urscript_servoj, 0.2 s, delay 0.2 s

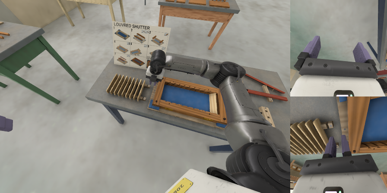R joints 71 55 -73 105 -100 91 97, 520 -297 86, 5 4 -100, -76 -65 -6, 18. L joints 118 56 -103 101 107 -98 45, 501 323 290, 0 0 -100, 0 -100 0, 94. Torso joints 300. Base. Head -33 60. Camera 216 -36 581, 42 -27 -87, -55 -84 0
servoj([1.2428, 0.9581, -1.2654, 1.8258, -1.7487, 1.5872, 1.6948]) # right
rq_move(206) # right
servoj([2.0604, 0.9749, -1.7935, 1.7628, 1.8734, -1.7045, 0.7793]) # left
rq_move(0) # left
set_torso([0.300])
set_base([0.000, 0.000, 0.0000])
set_head([-0.5768, 1.0458])

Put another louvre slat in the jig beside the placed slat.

servoj([1.2678, 0.7530, -1.3039, 1.6115, -1.7905, 1.6328, 1.6853]) # right
servoj([2.0598, 0.9759, -1.7931, 1.7654, 1.8744, -1.7028, 0.7812]) # left
set_base([0.000, 0.000, -0.0003])
